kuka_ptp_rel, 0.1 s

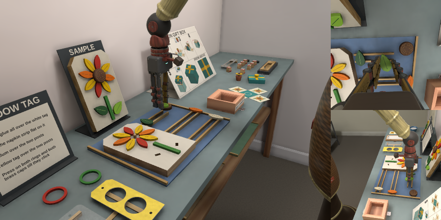R joints -15 47 21 74 0 38 6, 690 173 74, -1 0 -100, 14 -99 0, 33. Torso joints 327. Camera 68 814 465, 62 -66 -43, -74 -68 -3

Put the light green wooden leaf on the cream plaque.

PTP_REL {A1 -1.50, A2 -2.58, A3 0.84, A4 2.63, A5 0.00, A6 -0.99, A7 8.31}
GRIP(25.0)
